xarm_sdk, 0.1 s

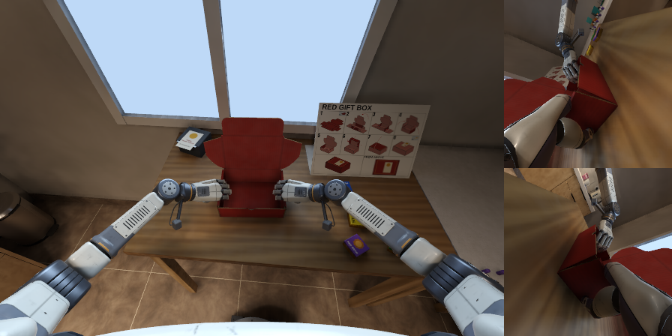R 552 -120 23, 46 24 -85, 0 96 26, 5, tips 14 42 123, 20 61 123, 4 63 124, -13 66 121, -27 77 110. L 555 122 22, 47 -23 -85, 1 97 -26, 5, tips 12 -44 123, 20 -62 123, 4 -66 123, -12 -67 121, -28 -72 109. Base. Head 0 50. Camera 114 1 710, 65 0 -76, 0 -100 0
right.set_servo_cartesian([551.5, -119.9, 23.0, 162.8, 26.6, 172.4])
right.set_gripper_position(43)
right.move_thumb(13.7, 42.5, 122.7)
right.move_index(20.3, 61.3, 123.2)
right.move_middle(4.0, 63.3, 123.6)
right.move_ring(-12.7, 66.2, 120.6)
right.move_little(-27.4, 76.6, 109.6)
left.set_servo_cartesian([555.1, 121.7, 21.6, -163.0, 27.0, -172.7])
left.set_gripper_position(48)
left.move_thumb(12.0, -43.6, 122.9)
left.move_index(20.2, -62.1, 123.2)
left.move_middle(4.3, -66.0, 122.9)
left.move_ring(-12.4, -67.2, 120.9)
left.move_little(-27.9, -72.2, 109.1)
base.move(0.0, 0.0, 0.0)
head.move(0.0, 49.9)

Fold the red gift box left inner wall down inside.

right.set_servo_cartesian([553.8, -113.8, 0.2, 162.0, 26.6, 173.5])
right.set_gripper_position(0)
right.move_thumb(19.4, 70.1, 108.5)
right.move_index(20.2, 53.6, 121.1)
right.move_middle(4.0, 60.3, 122.6)
right.move_ring(-12.6, 65.2, 120.4)
right.move_little(-27.3, 76.0, 109.6)
left.set_servo_cartesian([556.7, 112.9, 1.4, -162.0, 26.9, -173.7])
left.set_gripper_position(0)
left.move_thumb(19.0, -72.1, 108.1)
left.move_index(20.1, -55.2, 121.3)
left.move_middle(4.3, -66.1, 122.9)
left.move_ring(-11.9, -63.9, 119.6)
left.move_little(-27.6, -71.2, 109.1)
base.move(0.2, 0.0, 0.0)
